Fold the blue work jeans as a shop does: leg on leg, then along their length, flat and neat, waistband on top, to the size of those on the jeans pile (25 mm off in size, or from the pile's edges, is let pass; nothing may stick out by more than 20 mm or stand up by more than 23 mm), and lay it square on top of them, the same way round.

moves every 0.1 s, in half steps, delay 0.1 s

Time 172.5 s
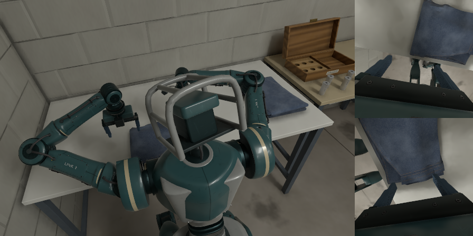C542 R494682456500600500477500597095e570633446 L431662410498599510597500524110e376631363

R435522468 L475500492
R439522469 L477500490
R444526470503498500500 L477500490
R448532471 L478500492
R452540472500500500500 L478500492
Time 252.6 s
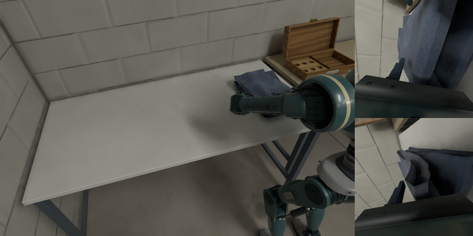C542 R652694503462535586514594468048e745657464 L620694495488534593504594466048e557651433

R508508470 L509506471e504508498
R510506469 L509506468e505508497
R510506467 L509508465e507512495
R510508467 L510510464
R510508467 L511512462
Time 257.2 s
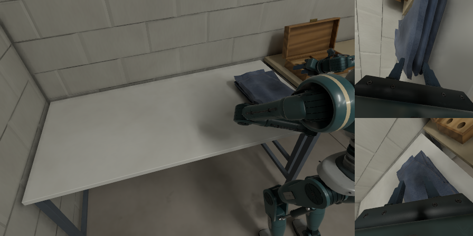C542 R649658508469557576589545502048e740626480 L627697471488534593504594466048e562661428

R482484518498486477500
R482484518498486477500
R482484518500488479500
R482486518500488479500
R482488518498488480500
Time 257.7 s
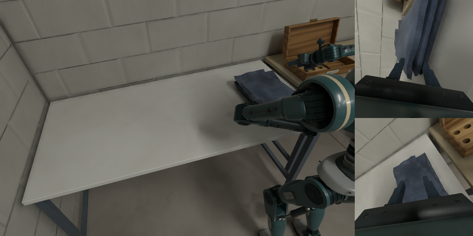C542 R644654514473564572596525514048e734618483 L627697471488534593504594466048e562661428

R481488516500490482500
R483488514500490482500
R485490514499490483500
R485490514499492486500
R485492511500492487500
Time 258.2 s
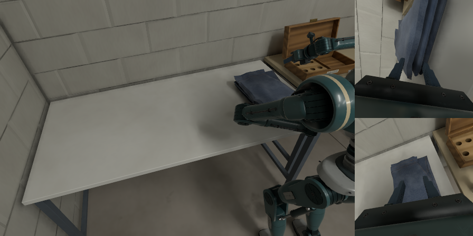C542 R640651518478569569597508523048e727612485 L627697471488534593504594466048e562661428

R488494508500494487500
R493496505
hold
R500500500500498500500
hold
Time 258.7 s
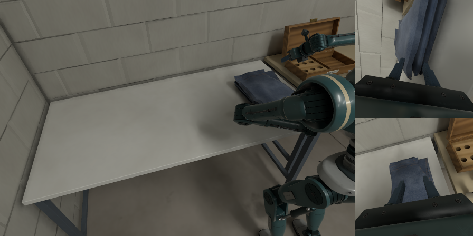C542 R637650520481571568596500527048e723610486 L627697471488534593504594466048e562661428

hold
R498504517500500500522
R497508531502500501500
R495512540
R493514542502500501500
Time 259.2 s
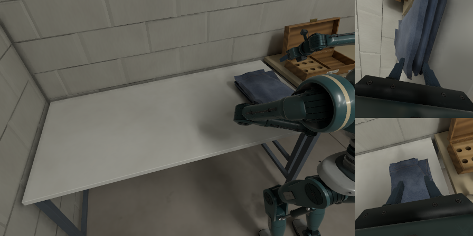C542 R637650523480570568596500528058e723610486 L627697471488534593504594466048e562661428

R492516546
R492520549503500500500e490508502
R493524552504500501500e489508501
R494528553
R494530553503500503500
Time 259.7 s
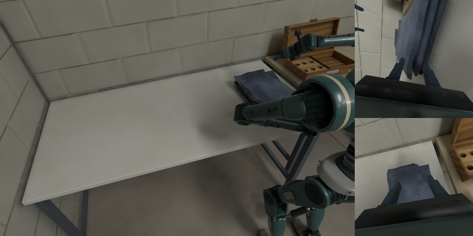C542 R635655536480569570596500528070e720613486 L627697471488534593504594466048e562661428

R493532552
R492534549504498501500
R494536547
R494540544
R493542542502500501500
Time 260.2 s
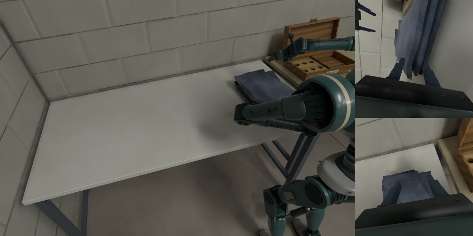C542 R633665550479567571596500529070e716618486 L627697471488534593504594466048e562661428

R493544539503500503500
R494546537
R495548533503500500500
R495546530503500500500
R496546526
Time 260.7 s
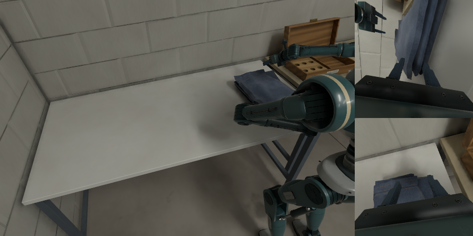C542 R632677560478566572596500529070e709625486 L627697471488534593504594466048e562661428

R497542521502500501500
R497538519
R498530514502500501500
R499518507
R500506503
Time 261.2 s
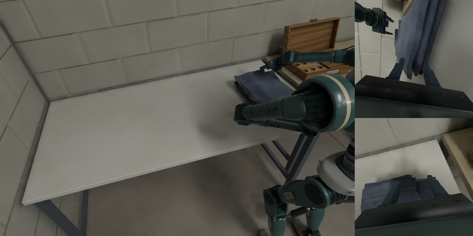C542 R631688566478565573596500529070e702631484 L627697471488534593504594466048e562661428

hold
hold
hold
R499504502
R499510504
R499512504
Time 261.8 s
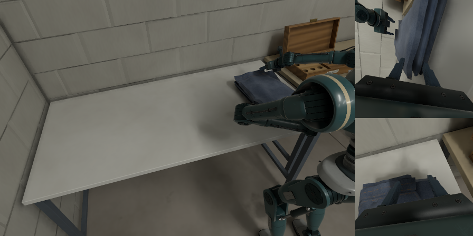C542 R631689567478565573596501529070e701632484 L627697471488534593504594466048e562661428

R499510504
R499510504
R499510502
R500512500
R500512500
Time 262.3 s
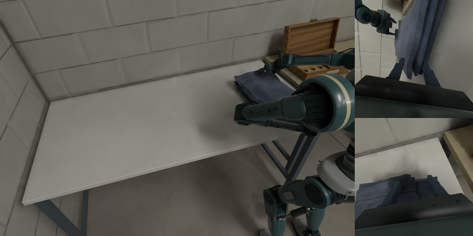C542 R631692568478565573596500529070e699634483 L627697471488534593504594466048e562661428

R500512500
R500512500
R500512500
R500510500
R500510500
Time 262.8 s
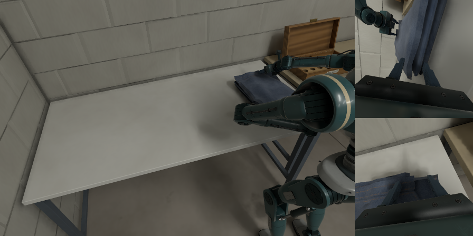C542 R631695568478565573596501529070e698635482 L627697471488534593504594466048e562661428

R500512500
R500512500
R500514500
R500514500
R500516500
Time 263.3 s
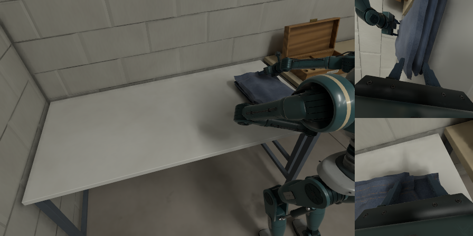C542 R631698568478564573596501529070e697637481 L627697471488534593504594467048e562661428

R501518498
R501520498
R501524498
R501528498
R501532498498500496500
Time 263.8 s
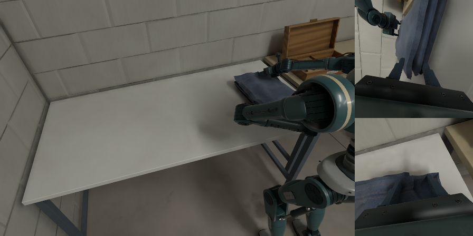C542 R631698568477563574596502529069e696638481 L627697470488534593504594467048e562661428

R500504503500500500500
R500504500497500497500
hold
hold
hold
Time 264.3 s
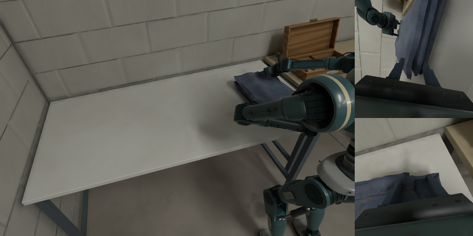C542 R631698568476563574596502529069e697638481 L627697471488534593504594467048e562661428

hold
R501498496498500496500
R501490496498500493500
R497482497
R495476496498500496500
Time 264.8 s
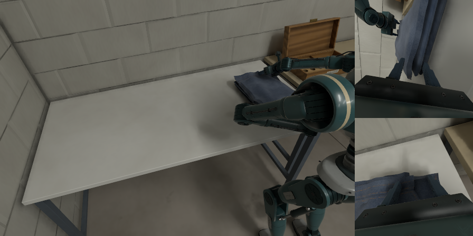C542 R631696568478564573596500529070e697637481 L627697471488534593504594466048e562661428

R495472496
R490474497
R481478494501498498500
R471480491
R467484490503498500500
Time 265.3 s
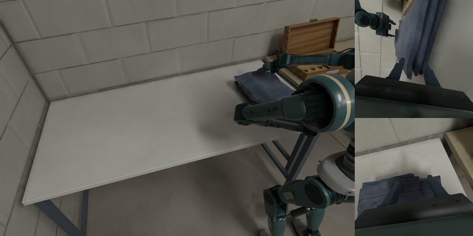C542 R627690566478565573595498530070e697633482 L627697471488534593504594466048e562661428

R467490490
R469496490503498503500
R471500491503498503500
R471502491504498501500
R472502492
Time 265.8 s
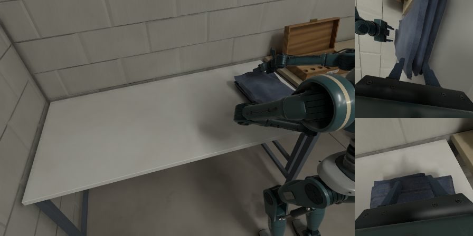C542 R619688564477563574595499531070e691633481 L627697471488534593504594466048e562661428

R477504493503498500500
R482504493
R491504495502500501500
hold
hold
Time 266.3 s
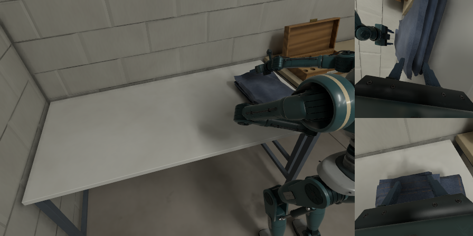C542 R614689562476561575595498532070e687634479 L627697471488534593504594466048e562661428

hold
hold
hold
R500500503
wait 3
R500498500
hold
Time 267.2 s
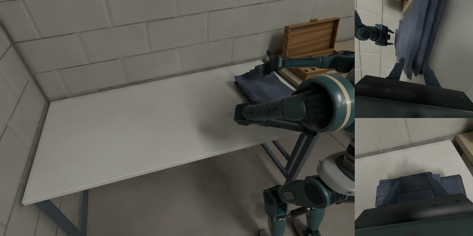C542 R614689562476561575595498532070e686634479 L627697471488534593504594466048e562661428

Re503502505 L500498500e497508503
Re508508507 Le496516505
Re511514509 Le495522506
Re511516509 Le496524507
R500498500e511518509 Le496526507
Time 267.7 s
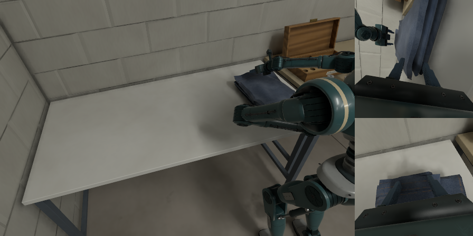C542 R614689562476561575595498532070e688636480 L627697471488534593504594466048e561664428

Re509516508 Le498524509
Re508516507 L500500500e498524509
Re506514505 L500502500e499520507
R502500501e505510504 Le499516504
R500502500e500504503
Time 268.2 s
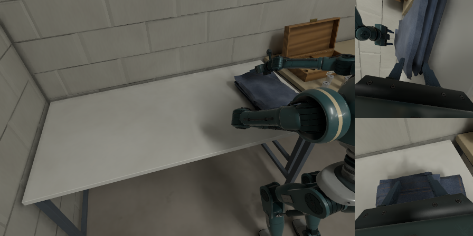C542 R614689562476561575595498532070e690640482 L627697471488534593504594466048e560670430

Re500504500
hold
hold
hold
R500500503
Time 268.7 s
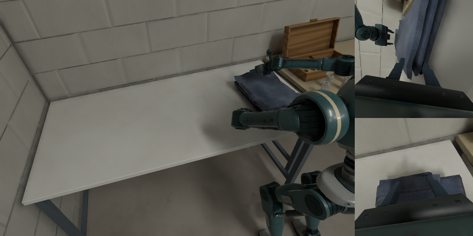C542 R614689562476561575595498532070e691641482 L627697471488534593504594466048e560671431

R499500507500502500500
R499500510
R498502511499502502500
R498502511500504503500
R498502511
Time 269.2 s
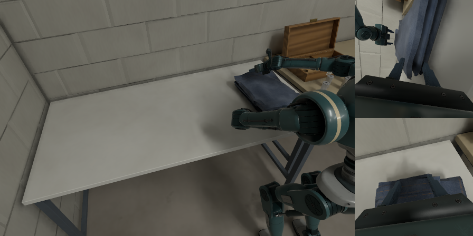C542 R614689565477561576595499530070e688641482 L627697471488534593504594466048e560671431

R498502511502504501500
R499504510
R498506509500502500500
R499508507
R499510504
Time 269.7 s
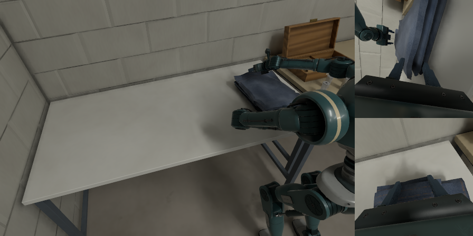C542 R613690568478560577596500528070e684642480 L627697471488534593504594466048e560671431

R499510504
R499510504
R499512502
R498512499
R500512500
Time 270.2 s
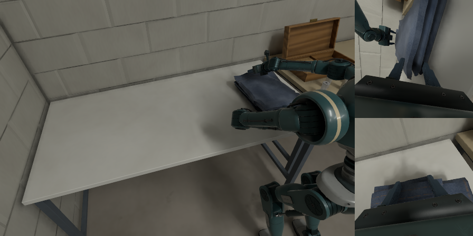C542 R613693568478560577596500528070e681644479 L627697471488534593504594466048e560671431

R500512500
R500512500
R500512500
R500512500
R500512500
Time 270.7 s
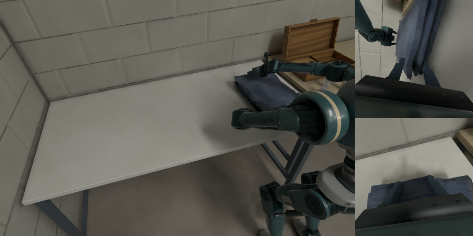C542 R613696568478560577596500528070e680645478 L627697471488534593504594466048e560671431

R500514500
R501514498
R501516498
R502518501
R500520500
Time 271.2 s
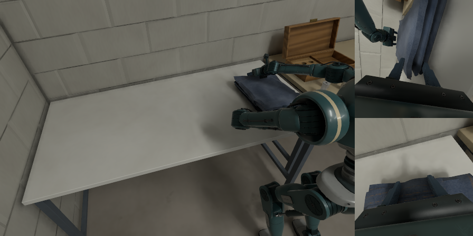C542 R613698568478560577596500528069e679647477 L627697471488534593504594467048e560671431

R501522498
R504526498
R504530498
R504534498
R503538497
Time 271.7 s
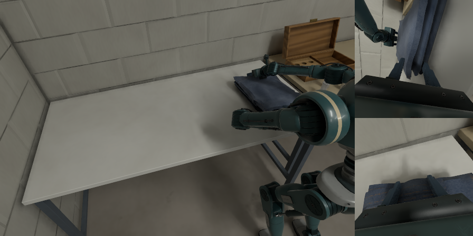C542 R613699569477558578596501528069e678648476 L627697470488534593504594467048e560671431

R500504503498500499500
hold
hold
R500506497498500499500
hold
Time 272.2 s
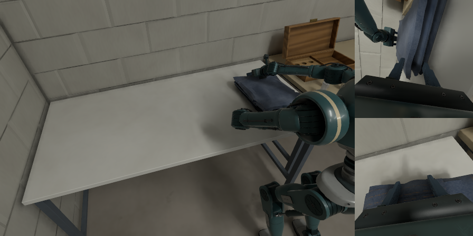C542 R613698569477558578596501528070e678647476 L627697471488534593504594467048e560672431

hold
R501500498
R501496498497500497500
R503490497
R501484496497502497500
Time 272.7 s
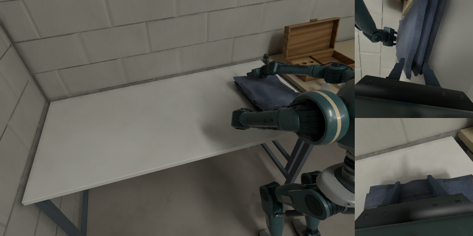C542 R613698569477559577596500528070e678647476 L627697471488534593504594466048e560671431

R503482497496502499500
R501480496496500499500
R502478494
R501476493
R502478491
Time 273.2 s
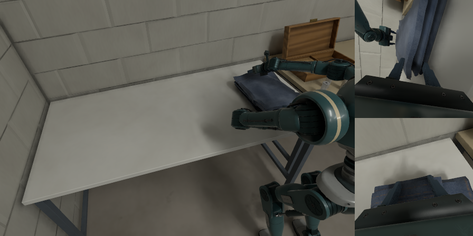C542 R613692568478561576596500527070e681644478 L627697471488534593504594466048e560671431

R503480490498500499500
R505480488
R503480487
R505482485
R503484484
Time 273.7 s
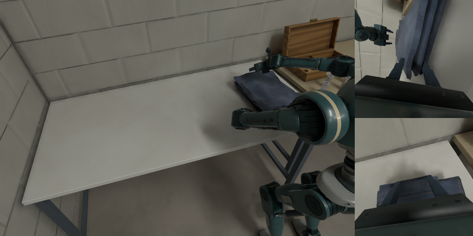C542 R614687565479562576596500527070e687641481 L627697471488534593504594466048e560671431

R503486487498500499500
R502490489
R502494494
hold
hold
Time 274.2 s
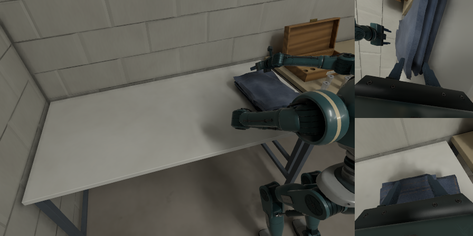C542 R615684562479562576596499527070e691640483 L627697471488534593504594466048e560671431

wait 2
R495502496499498502460
R489502491497496500460
R489502488497494500460
R488500487498494499460
R488504487498494499467
